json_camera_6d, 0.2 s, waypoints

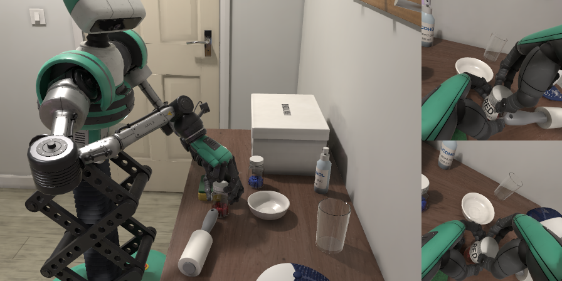R 23 113 1076, 1 91 41, 88 18 -43, 30, tips 22 27 124, 24 73 125, 5 71 124, -10 43 56, -22 41 51. L 25 150 1095, -13 81 -58, -99 -5 14, 40, tips 17 -20 124, 22 -75 125, 6 -76 124, -10 -43 56, -22 -42 51. Camera 639, -1 -91 -41
{"right": {"position": [0.023, 0.113, 1.076], "rotation": [0.467, -0.369, 0.804, 0.884, 0.180, -0.431], "gripper": 0.030, "thumb": [0.022, 0.027, 0.124], "index": [0.024, 0.073, 0.125], "middle": [0.005, 0.071, 0.124], "ring": [-0.010, 0.043, 0.056], "little": [-0.022, 0.041, 0.051]}, "left": {"position": [0.025, 0.150, 1.095], "rotation": [-0.085, -0.589, -0.804, -0.988, -0.052, 0.143], "gripper": 0.040, "thumb": [0.017, -0.020, 0.124], "index": [0.022, -0.075, 0.125], "middle": [0.006, -0.076, 0.124], "ring": [-0.010, -0.043, 0.056], "little": [-0.022, -0.042, 0.051]}}

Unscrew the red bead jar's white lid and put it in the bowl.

{"right": {"position": [0.023, 0.113, 1.077], "rotation": [0.320, -0.397, 0.860, 0.947, 0.120, -0.296], "gripper": 0.015, "thumb": [0.014, 0.063, 0.108], "index": [0.021, 0.052, 0.119], "middle": [0.006, 0.055, 0.118], "ring": [-0.010, 0.043, 0.056], "little": [-0.021, 0.041, 0.051]}, "left": {"position": [0.024, 0.152, 1.094], "rotation": [-0.081, -0.586, -0.806, -0.988, -0.057, 0.141], "gripper": 0.025, "thumb": [0.018, -0.060, 0.108], "index": [0.022, -0.055, 0.121], "middle": [0.005, -0.057, 0.118], "ring": [-0.011, -0.043, 0.056], "little": [-0.022, -0.042, 0.051]}}
